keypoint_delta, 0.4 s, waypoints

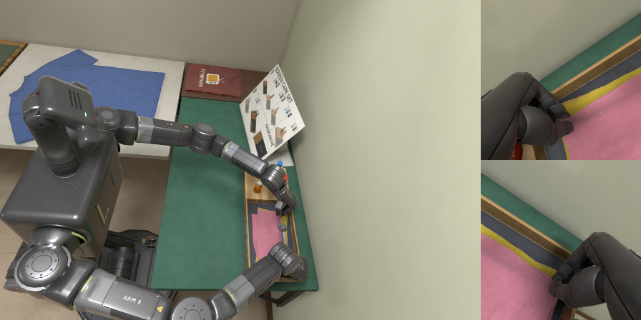R 322 955 291, -12 99 10, 99 12 4, 0, tips 15 36 125, 17 50 125, 7 45 63, -10 43 56, -22 42 51. L 316 955 503, -12 99 -10, -99 -12 -2, 0, tips 16 -38 125, 19 -53 126, 6 -45 63, -10 -43 56, -22 -42 51. Base. Camera 1002, 12 78 62, 99 -15 0

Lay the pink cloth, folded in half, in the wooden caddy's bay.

R500500500t502522491i504479490m500500500r500500500l500500500 L499500502496500499505501499t501477491i501521491m500500500r500500500l501501500 B500500500
